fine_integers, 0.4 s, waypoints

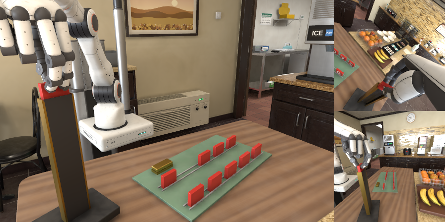R 622 -351 341, 3 2 -100, 98 17 4, 7, tips 21 52 177, 34 79 178, 9 81 178, -14 61 79, -31 59 72. Camera 1095 -450 421, -74 59 -32, 62 78 -2
62242,-35140,34150,20123,23956,580,716,2089,5186,17652,3416,7942,17818,891,8122,17761,-1438,6059,7929,-3115,5892,7228

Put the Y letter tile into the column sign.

62249,-35210,33495,20122,23956,569,896,2090,5077,17659,3418,8084,17806,907,8251,17753,-1490,6049,7928,-3052,5885,7236
